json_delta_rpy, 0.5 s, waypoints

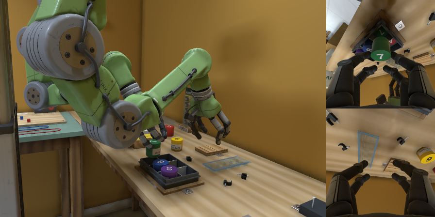R 485 -62 102, 41 14 -90, -31 95 0, 56, tips 19 -36 146, 18 36 146, -18 35 146, -18 -35 146. L 299 -38 104, 39 -37 -84, 70 72 1, 41, tips 18 29 147, 18 -28 147, -18 -15 144, -18 14 144. Base. Camera -37 -668 333, 48 86 -19, 88 -48 4

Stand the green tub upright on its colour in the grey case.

{"right": {"position": {"x": 0.0, "y": 0.1, "z": -0.2}, "grip": 0.45, "index": {"index_x": 0.0, "index_y": 0.4, "index_z": 0.4}, "middle": {"middle_x": 0.0, "middle_y": 0.3, "middle_z": 0.0}, "ring": {"ring_x": 0.0, "ring_y": 0.4, "ring_z": 0.0}}, "left": {"position": {"x": -2.4, "y": 1.7, "z": -45.8}, "grip": 0.20, "thumb": {"thumb_x": 0.0, "thumb_y": -9.9, "thumb_z": -2.4}, "index": {"index_x": 0.0, "index_y": 14.3, "index_z": -3.5}, "middle": {"middle_x": 0.0, "middle_y": 0.9, "middle_z": -0.7}, "ring": {"ring_x": 0.0, "ring_y": -0.9, "ring_z": -0.7}}, "base": {"forward": 0.2, "left": 0.0, "turn_left": 0.0}}
